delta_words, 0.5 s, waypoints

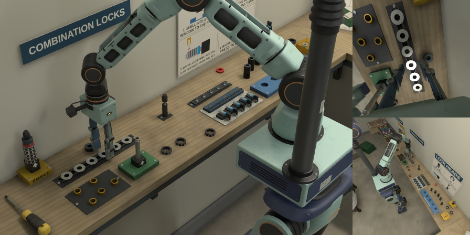R -221 1119 1335, 1 100 0, -71 1 71, 49. Base. Camera 1154, 0 60 80, 100 0 0

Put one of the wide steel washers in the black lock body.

R down 4 near 1 tipaway 0 close 19
